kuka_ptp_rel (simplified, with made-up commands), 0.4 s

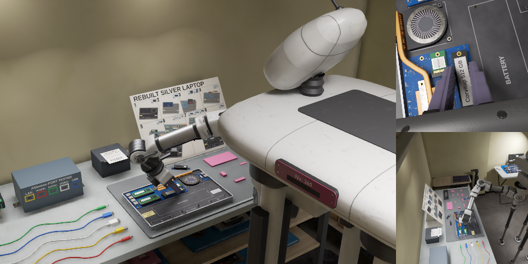R joints 33 100 -111 94 -96 101 153, 755 -33 41, -6 -58 -81, -100 8 1, 20. Torso joints 665. Base. Camera -446 740 962, 73 -53 -44, -59 -81 0

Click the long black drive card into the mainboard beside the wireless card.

PTP_REL {A1 -0.17, A2 -1.01, A3 -0.94, A4 -0.58, A5 -0.84, A6 -0.80, A7 -0.01}
GRIP(0.0)
